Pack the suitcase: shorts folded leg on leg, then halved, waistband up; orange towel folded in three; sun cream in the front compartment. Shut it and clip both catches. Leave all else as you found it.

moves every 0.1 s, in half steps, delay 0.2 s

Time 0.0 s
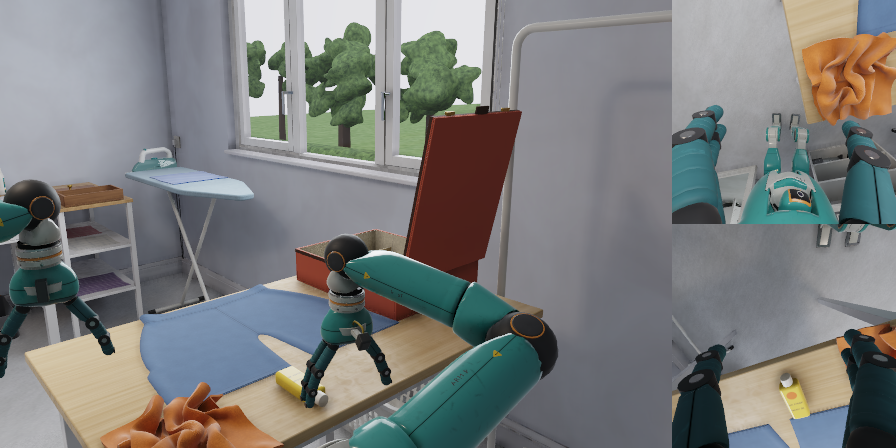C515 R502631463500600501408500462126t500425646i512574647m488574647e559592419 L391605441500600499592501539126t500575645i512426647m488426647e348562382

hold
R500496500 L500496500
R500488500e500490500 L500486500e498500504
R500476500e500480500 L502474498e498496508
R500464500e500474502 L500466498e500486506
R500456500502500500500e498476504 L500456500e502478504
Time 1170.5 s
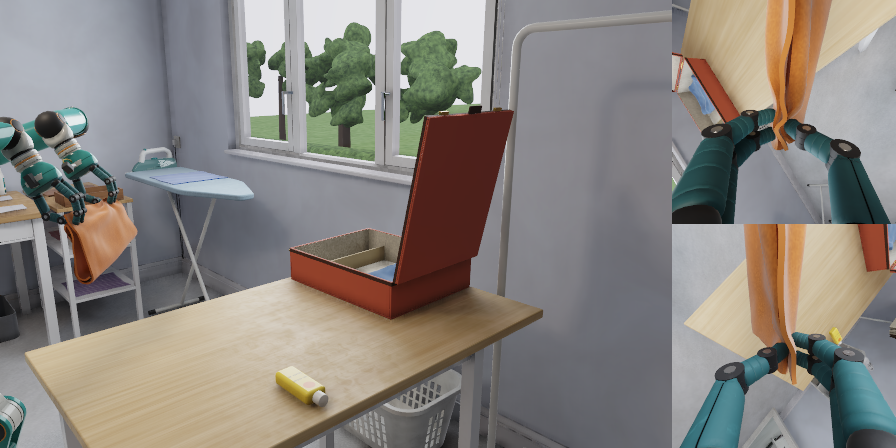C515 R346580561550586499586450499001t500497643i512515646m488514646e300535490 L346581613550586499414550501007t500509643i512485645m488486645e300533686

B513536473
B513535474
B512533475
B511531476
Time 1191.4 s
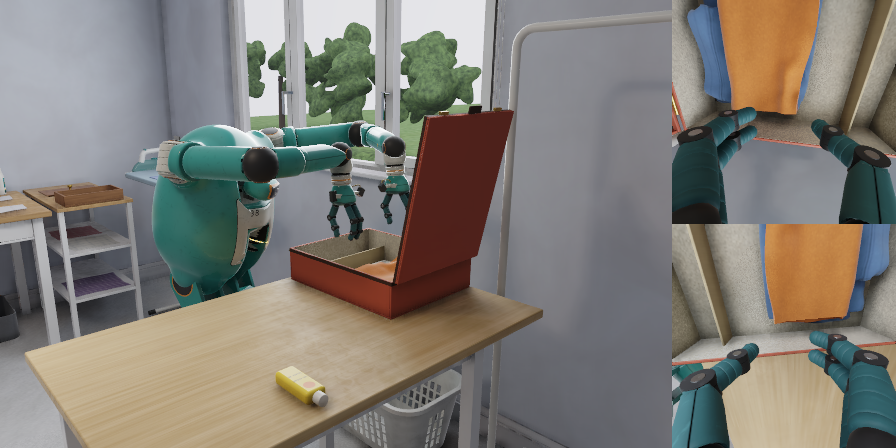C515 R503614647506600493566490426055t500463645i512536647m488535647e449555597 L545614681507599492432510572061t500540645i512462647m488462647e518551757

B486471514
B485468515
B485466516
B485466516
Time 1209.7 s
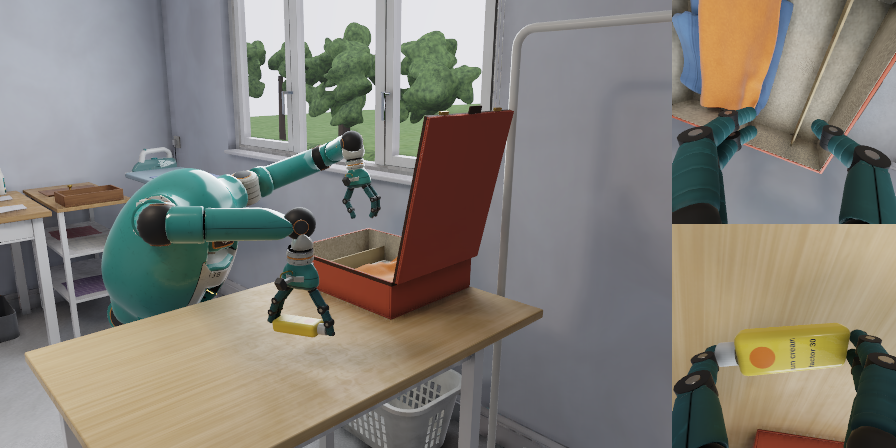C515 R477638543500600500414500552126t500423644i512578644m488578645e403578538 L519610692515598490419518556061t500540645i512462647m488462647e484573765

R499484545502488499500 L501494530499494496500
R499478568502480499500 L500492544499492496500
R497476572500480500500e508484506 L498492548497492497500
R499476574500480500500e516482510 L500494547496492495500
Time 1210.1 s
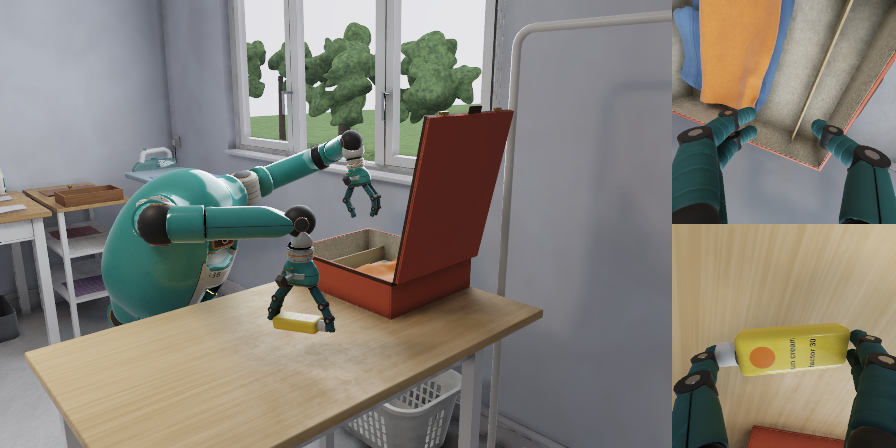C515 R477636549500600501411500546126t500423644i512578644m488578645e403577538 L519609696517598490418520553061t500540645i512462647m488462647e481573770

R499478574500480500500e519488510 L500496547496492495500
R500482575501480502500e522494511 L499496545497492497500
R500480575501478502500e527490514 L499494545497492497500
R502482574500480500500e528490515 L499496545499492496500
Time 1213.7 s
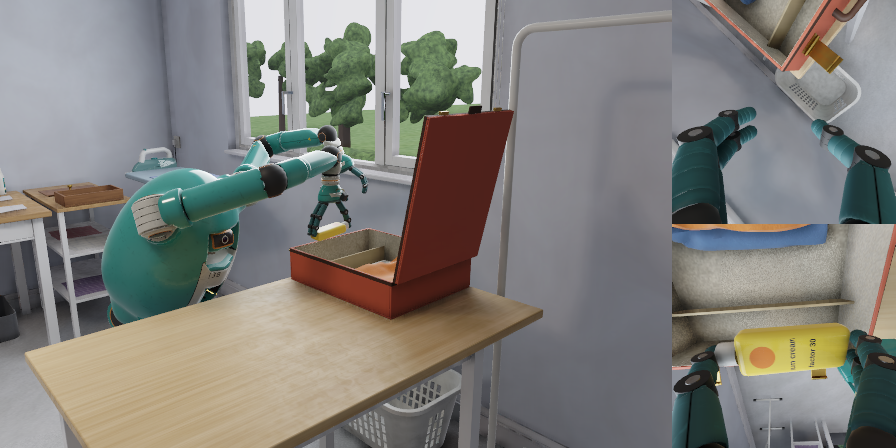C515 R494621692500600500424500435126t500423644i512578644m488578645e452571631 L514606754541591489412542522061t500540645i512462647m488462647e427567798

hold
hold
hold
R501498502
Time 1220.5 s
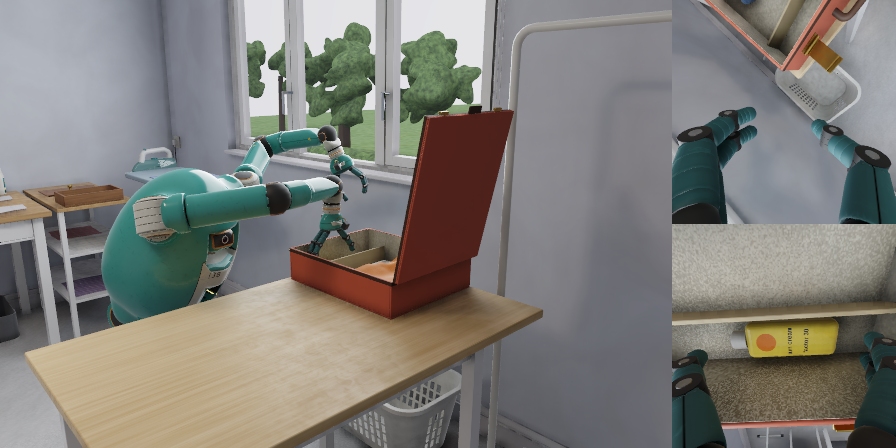C515 R495641693500600500425500434126t500409636i512589638m488589637e454581630 L514605754541591489412542522061t500540645i512462647m488462647e427567798

R502442499
R500448497
R500456497
R502466499
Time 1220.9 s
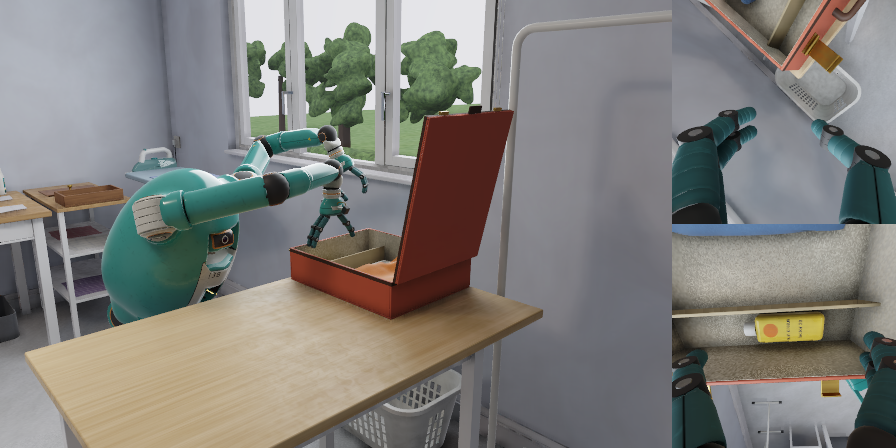C515 R495629692500600501425500434126t500409636i512589638m488589637e453575630 L514605754541591489412542522061t500540645i512462647m488462647e427567798

R502476499
hold
R500496500
hold
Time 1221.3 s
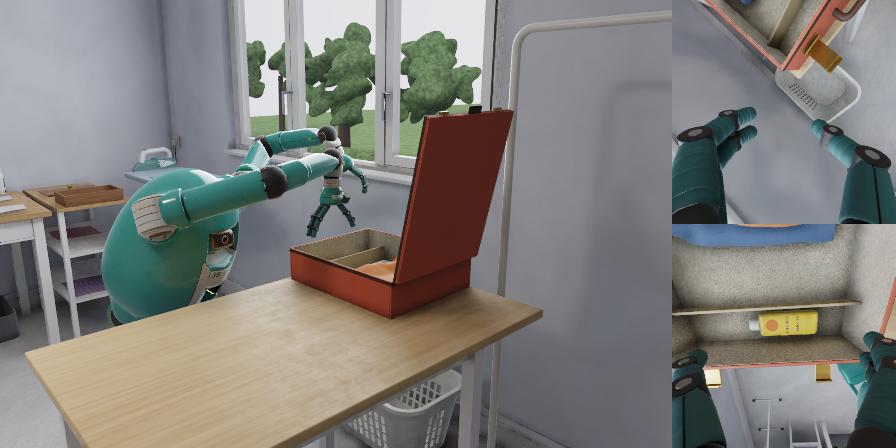C515 R495622692500600500425500434126t500409636i512589638m488589637e452572631 L514605754541591489412542522061t500540645i512462647m488462647e427567798

hold
R501494486506504501500t500505504i500495504m500496503
R500488469513508500500t500514509i500486509m500488508
R499480452520512499500t500515509i500485509m500488508
R499474439524516501500t500514506i500484506m500487507
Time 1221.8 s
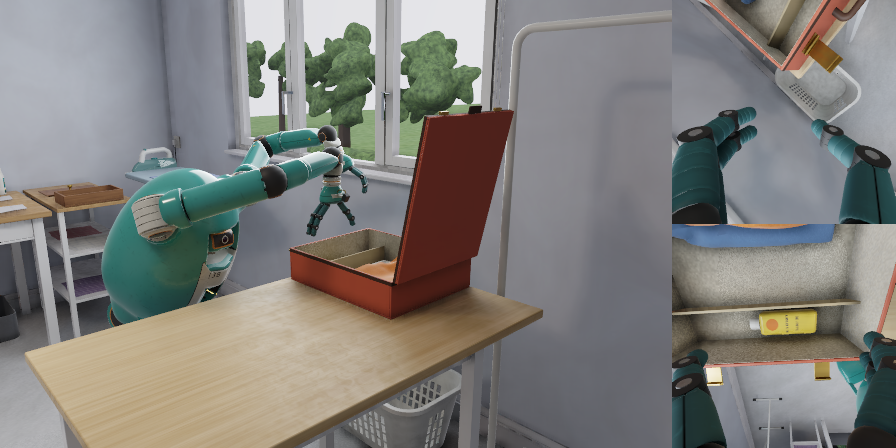C515 R495620689500600505423503437126t500415640i512584641m488585640e453571625 L514606754541591489412542522061t500540645i512462647m488462647e427567798

R500470435527518501500t500510502i500485502m500487504
R499472436528518503500i500488500m500488502
R499472436528516503500i500490499m500488500
R502472436527516501500t500502500i500489500m500489500
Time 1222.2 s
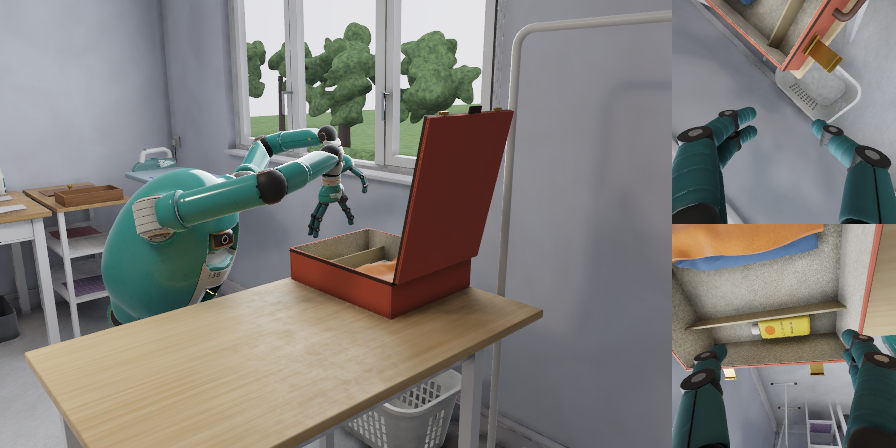C515 R495614676502597524415515449119t500430646i512564647m488568647e453572600 L514605754541591489412542522061t500540645i512462647m488462647e427567798

R503474435527518501500t500508500i500488500m500489500
R503474435527516501500t500510500i500488500m500488500
R505474437528516503500t500510500i500495500m500489500
R503472435528516503500t500509500i500495500m500496500
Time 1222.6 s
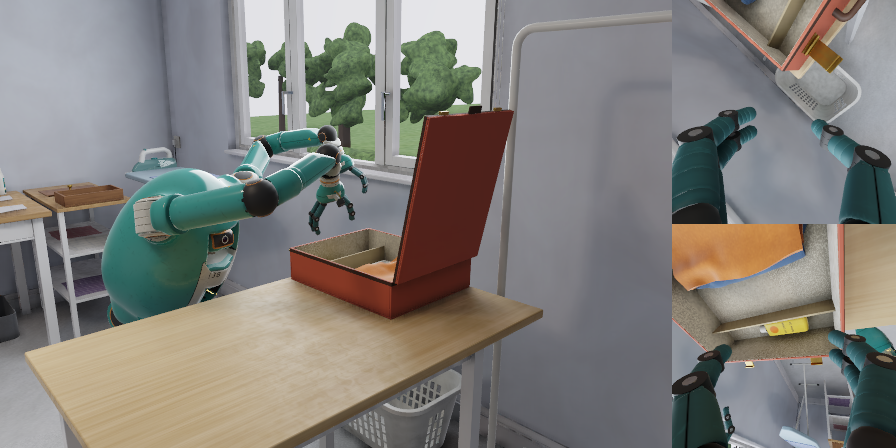C515 R496608662506590543410524464098t500437646i512550647m488554647e448576580 L514605754541591489412542522061t500540645i512462647m488462647e427567798

R502474436527516501500t500509500m500495500
R502474436527518501500t500509500
R502474433527518501500t500499500i500498500m500498500
R502474433527516501500t500504500i500494500m500494500
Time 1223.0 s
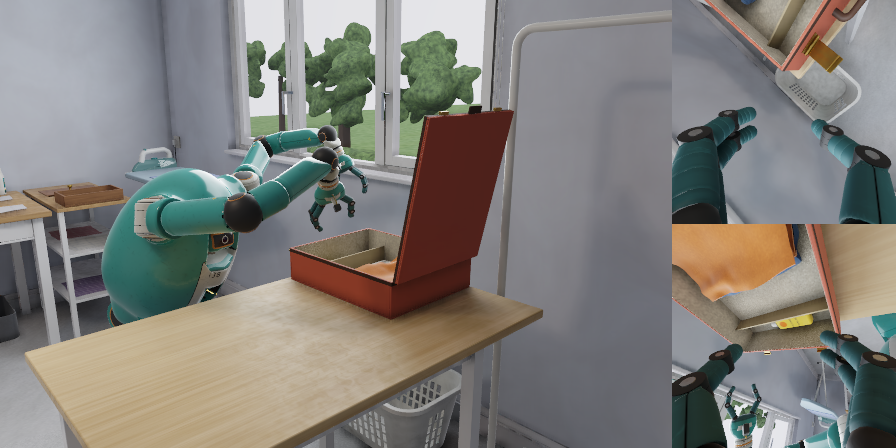C515 R496602648512579560406528482081t500449646i512546647m488547647e439582564 L514605754541591489412542522061t500540645i512462647m488462647e427567798

R500476435527516501500i500499500m500499500
R503476435527516501500t500503500
R506476435528516503500t500503500i500503500
R507476437528518503500i500502500
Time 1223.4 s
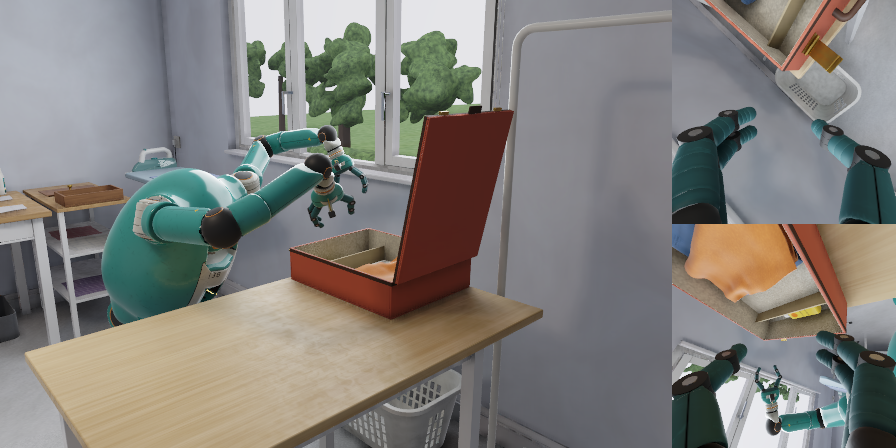C515 R497597635520567571405530498075t500451646i512543647m488544647e429587552 L514605754541591489412542522061t500540645i512462647m488462647e427567798

R507476437527518501500
R509474438527516501500
R513474440527516501500
R517476442528518500500
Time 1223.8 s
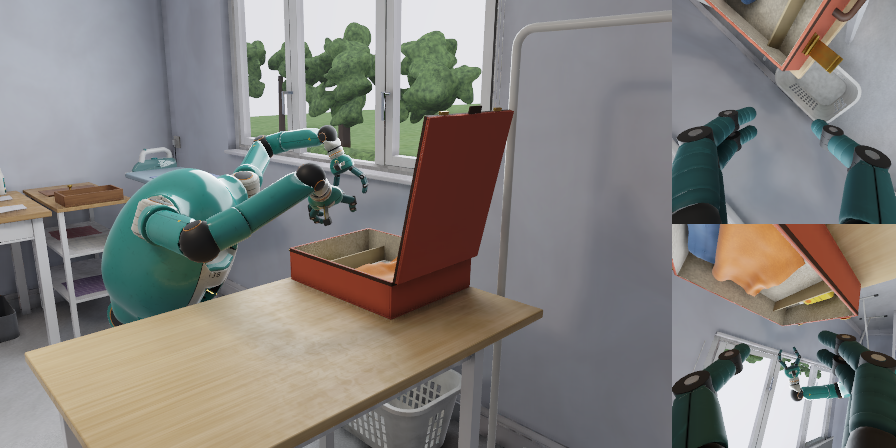C515 R499590619530549582405527519075t500453646i512545647m488545647e419592544 L514605754541591489412542522061t500540645i512462647m488462647e427567798

R519476445528518500500
R522474445527516501500
R525474448527516501500
R529474450527518501500
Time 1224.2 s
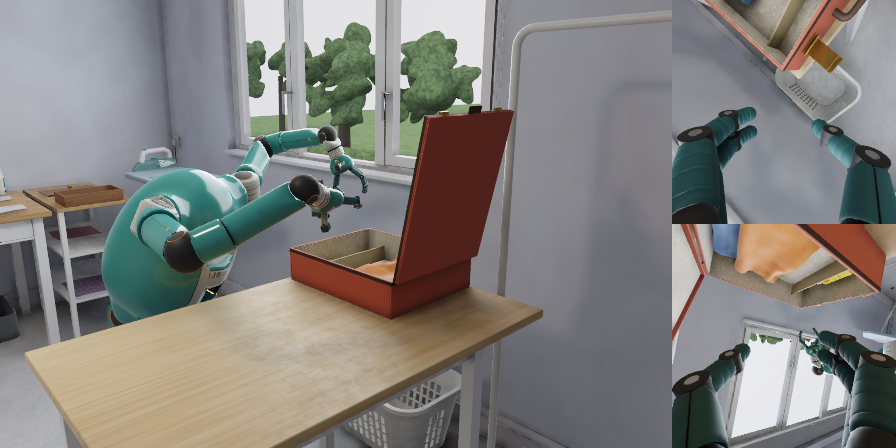C515 R503584607541532586409520536075t500453646i512545647m488545647e413596541 L514605754541591489412542522061t500540645i512462647m488462647e427567798

R532476450527518501500
R534474451528518500500
R534474451528518500500
R534474451527516501500
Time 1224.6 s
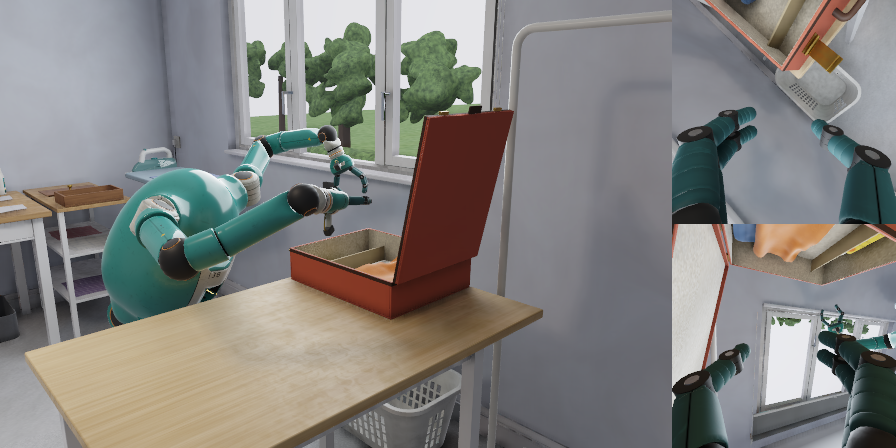C515 R510578596552514584415511551075t500453646i512545647m488545647e412600541 L514605754541591489412542522061t500540645i512462647m488462647e427567798

R537474451527516501500
R539472450527518501500
R540472448527518501500
R540472448527518498500
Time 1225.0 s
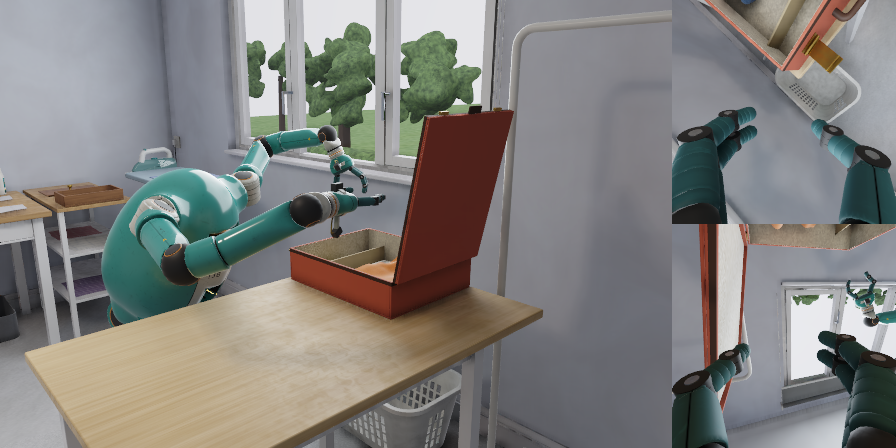C515 R518571584562498578422498562075t500453646i512545647m488545647e414603542 L514605754541591489412542522061t500540645i512462647m488462647e427567798

R542472450527518498500
R542474450527518501500
R539474452524516501500
R535478461521514501500
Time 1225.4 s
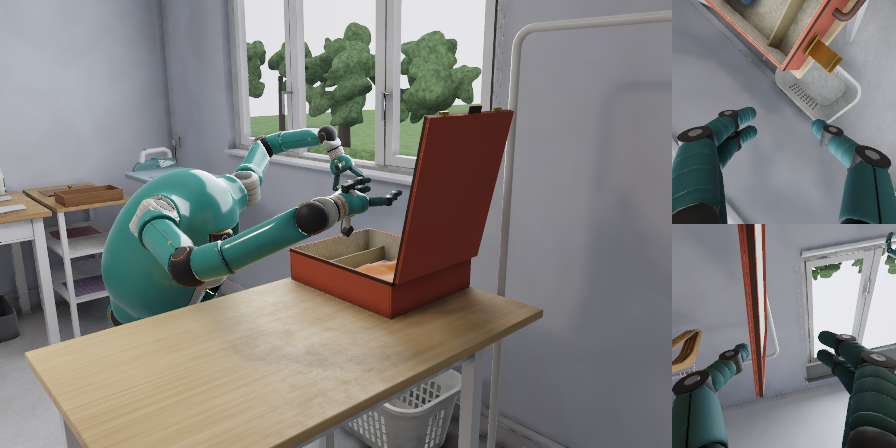C515 R528565573572483567431484570075t500453646i512545647m488545647e418604544 L514605754541591489412542522061t500540645i512462647m488462647e427567798

R527484470516512500500
R517488480511508501500
R508494488
hold
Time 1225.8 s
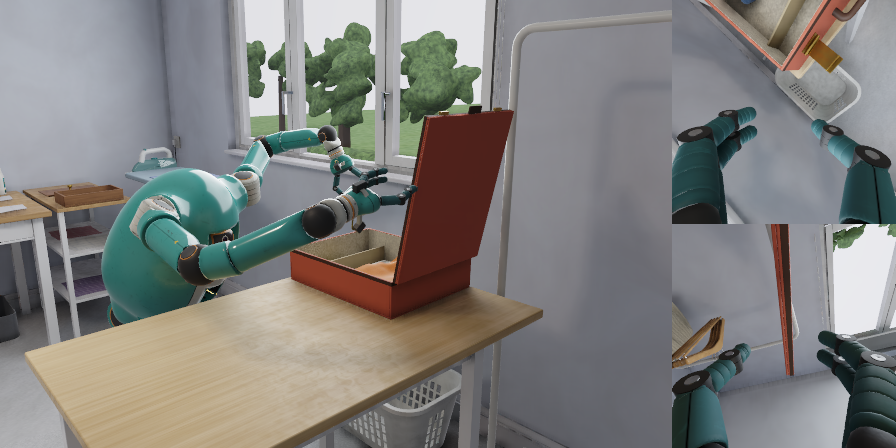C515 R534561566577475559436475573075t500453646i512545647m488545647e421604547 L514605754541591489412542522061t500540645i512462647m488462647e427567798

hold
hold
R505498506t500507500i500492500m500492500
R509494514499502498500t500511500i500488500m500488500
R515492521497502497500t500511500i500488500m500488500
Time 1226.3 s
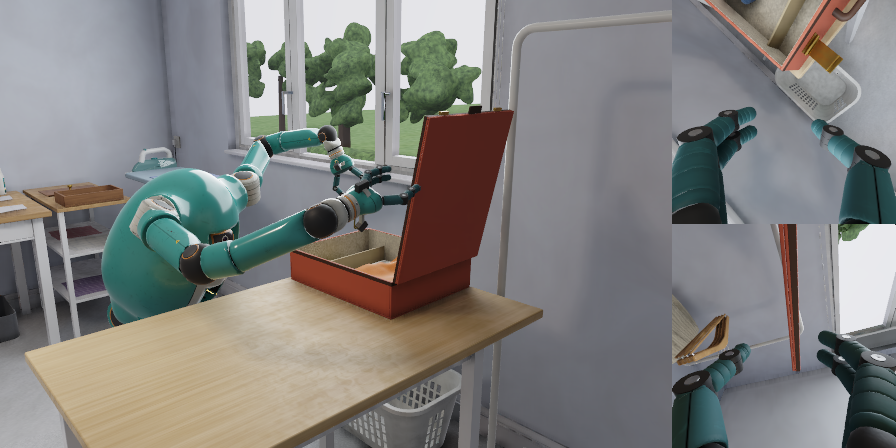C515 R535560566578475558437475573067t500457646i512542647m488542647e422603547 L514605754541591489412542522061t500540645i512462647m488462647e427567798

R520490527497500497500t500511500i500488500m500488500
R523488528497500497500t500512500i500488500m500488500
R525488526497500497500t500513500i500488500m500487500
R526490525496500498500t500513500i500487500m500487500
